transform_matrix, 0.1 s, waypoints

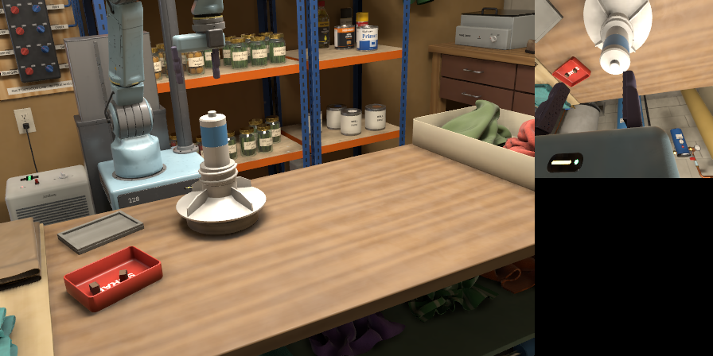R 519 125 338, 0 0 -100, 0 100 0, 72. Base. Camera 1591 -224 521, -86 37 -37, 42 91 -6
matrix: -1.000 -0.002 0.005 0.519 -0.002 1.000 0.004 0.125 -0.005 0.004 -1.000 0.338; gripper: 0.072
base: 0.000 0.000 0.000

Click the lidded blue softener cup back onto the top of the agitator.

matrix: -1.000 0.005 0.005 0.519 0.005 1.000 0.003 0.124 -0.005 0.003 -1.000 0.338
